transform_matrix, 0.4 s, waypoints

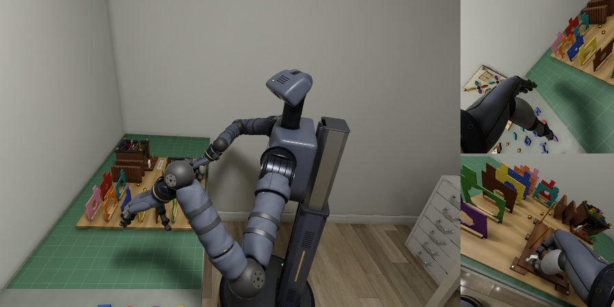R 440 -34 68, -1 15 -99, 96 26 3, 0, tips 16 39 125, 16 56 126, 6 45 62, -10 43 56, -22 42 51. L 407 455 246, 0 0 -100, -100 0 0, 96, tips 15 12 123, 21 -106 124, 4 -106 125, -13 -107 122, -28 -104 102. Base. Camera 85 956 784, 17 -87 -46, -97 -23 7
right matrix: -0.263 0.965 -0.008 0.440 0.953 0.261 0.154 -0.034 0.150 0.033 -0.988 0.068; gripper: 0.000; thumb: 0.016 0.039 0.125; index: 0.016 0.056 0.126; middle: 0.006 0.045 0.062; ring: -0.010 0.043 0.056; little: -0.022 0.042 0.051
left matrix: 0.000 -1.000 0.000 0.407 -1.000 0.000 0.000 0.455 0.000 0.000 -1.000 0.246; gripper: 0.096; thumb: 0.015 0.012 0.123; index: 0.021 -0.106 0.124; middle: 0.004 -0.106 0.125; ring: -0.013 -0.107 0.122; little: -0.028 -0.104 0.102
base: 0.000 0.000 0.000

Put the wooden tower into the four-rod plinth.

right matrix: -0.254 0.967 -0.004 0.441 0.957 0.252 0.145 -0.035 0.141 0.033 -0.989 0.067; thumb: 0.017 0.043 0.124; index: 0.017 0.052 0.125; little: -0.021 0.041 0.052
